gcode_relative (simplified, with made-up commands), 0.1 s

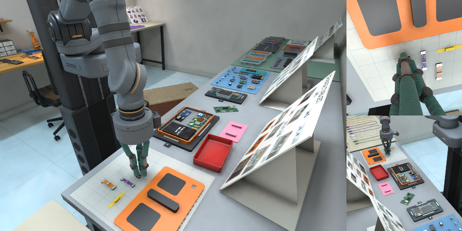R 465 -230 25, 0 0 -100, 52 -86 0, 12. Base. Camera 800 -539 488, -48 71 -52, 83 55 -2

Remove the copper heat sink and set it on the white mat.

G91 G1 X0.9 Y14.5 Z12.2 A0.0 B0.0 C-1.1 S12.0
